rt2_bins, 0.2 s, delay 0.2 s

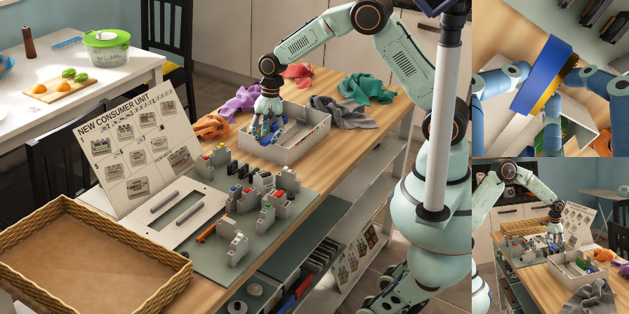R 505 142 119, -1 16 -99, 99 11 0, 31, tips 0 -29 147, 16 13 144, -16 13 144. Base. Camera -359 1491 1074, 50 -68 -54, -81 -59 0

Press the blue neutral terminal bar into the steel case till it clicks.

0 97 109 127 116 125 192 225 128 128 128 128 128 128 128 128 128 128 128 128
